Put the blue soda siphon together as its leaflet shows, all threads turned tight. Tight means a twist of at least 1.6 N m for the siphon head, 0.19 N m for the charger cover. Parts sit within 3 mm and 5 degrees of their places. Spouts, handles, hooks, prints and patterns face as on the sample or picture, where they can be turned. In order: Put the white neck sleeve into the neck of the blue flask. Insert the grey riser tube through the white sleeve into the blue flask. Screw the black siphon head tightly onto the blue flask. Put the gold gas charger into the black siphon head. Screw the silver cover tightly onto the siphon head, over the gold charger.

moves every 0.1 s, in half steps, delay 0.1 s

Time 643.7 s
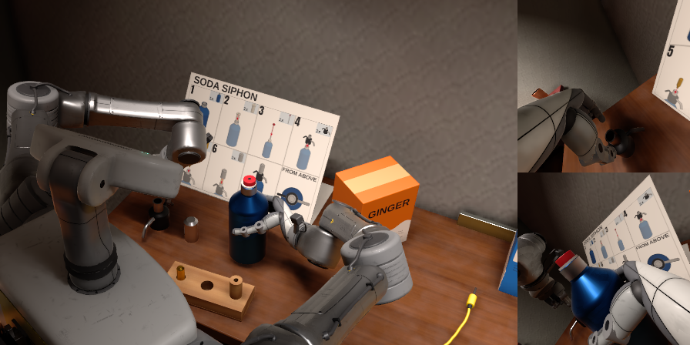C538 R495763545405526517518499598077t510499633i525594636m508591637r490595632e550699446 L443769569500600500589500454031t513482634i517416636m507453580r489456571e385695548

Rt491531498 Lt497521500i505481501m498470546
Rt491531498 Lt496523498i506478498m498443546
Rt491531498 Lt498516498i506486498m500449526
Rt491531498 Lm503465506
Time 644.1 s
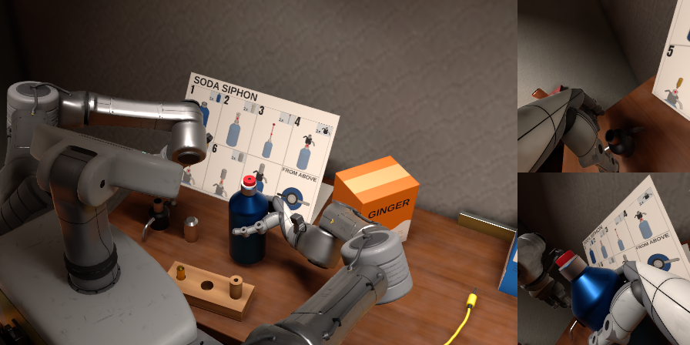C538 R495763545405526517518499598077t510499633i525594636m508591637r490595632e550699446 L443769569500600500589500454077t510502634i521395636m504423629r489456571e385695548

Rt491531498 Lm502485500
Rt491531498
Rt491531498 Lt500497501i501500500m500503500
Rt491531498 L500504496t501493501i500503500m500505500
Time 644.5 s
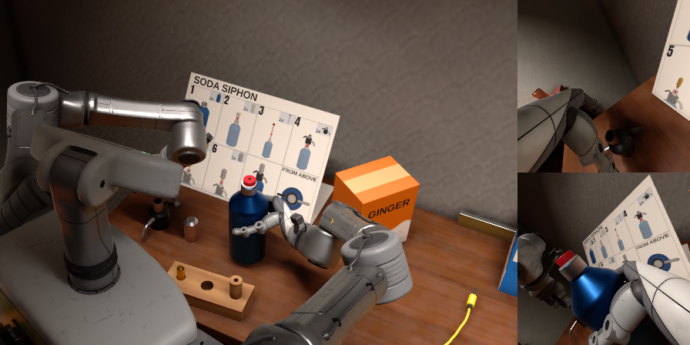C538 R495763545405526517518499598077t510499633i525594636m508591637r490595632e550699446 L443769569500600500589500454104t509510633i525390636m507388635r489456571e385695548

Rt491531498 L500512496502500499500i500502500m500505500e510502502
Rt491531498 L500520496i500500499m500505500e512500503
Rt491531498 L501522497t500498499m500505500e512502503
Rt491531498 L501526497t500497500m500505500e516514502
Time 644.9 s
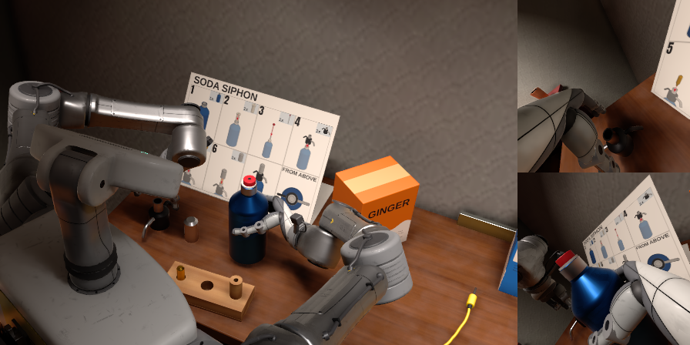C538 R495763545405526517518499598077t510499633i525594636m508591637r490595632e550699446 L443773569500600500589500454090t510503634i525397637m507396635r489456571e386695548

Rt491531498 L499528498t501496500i501491498m500505500e511520500
Rt491531498 L498528496t501495500m500505500e511518500
Rt491531498 L500526496m500505500
Rt491531498 L500524496t501496500i500496499m500505500
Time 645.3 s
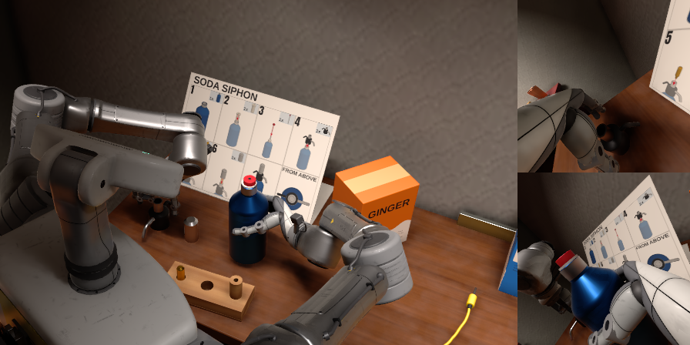C538 R495763545405526517518499598077t510499633i525594636m508591637r490595632e550699446 L443778569500600500589500454085t511498634i526392636m507401635r489456571e387697548

Rt491531498 L498522496t501496500m500505500
Rt491531498 L498520496t501496500m500505500
Rt491531498 L498516496t501496500m500505500
Rt491531498 L501510497t501496500m500505500
